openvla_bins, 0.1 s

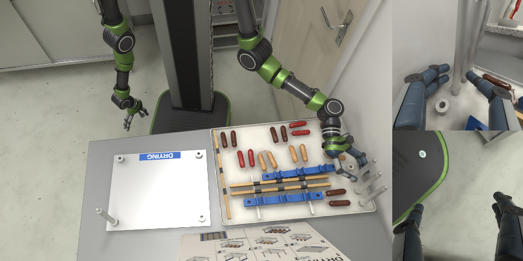R -335 -56 1683, -6 60 80, -69 55 -46, 126, tips 0 -75 146, 12 74 147, -12 74 147. L 552 146 1008, 56 80 -20, -82 52 -24, 30, tips 0 24 146, 12 -23 147, -12 -23 147. Base. Camera 1820, -6 -50 -87

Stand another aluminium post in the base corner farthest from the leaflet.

128 128 128 128 128 128 255 128 128 128 128 128 128 128 128 128 128 128 128 128 128 128 57 128 125 128 128 130 128 128 130 128 128 128 128
